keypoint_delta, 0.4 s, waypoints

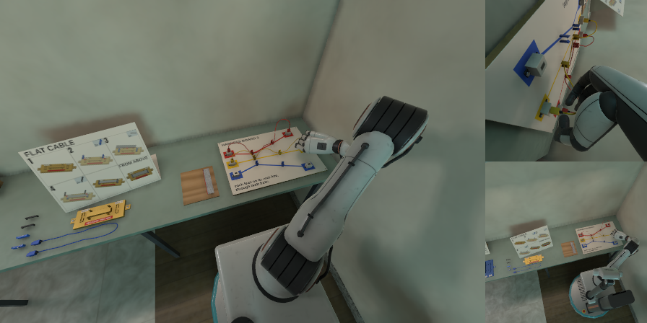R 354 712 694, 1 56 83, -100 1 1, 11, tips 25 43 154, 25 90 157, 9 61 105, -14 57 94, -30 55 84. Base. Camera 1580, 0 78 62, 100 0 0

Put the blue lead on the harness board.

R473474468504501500495501500t500500500i500500500m500500500r500500500l500500500 B500500500
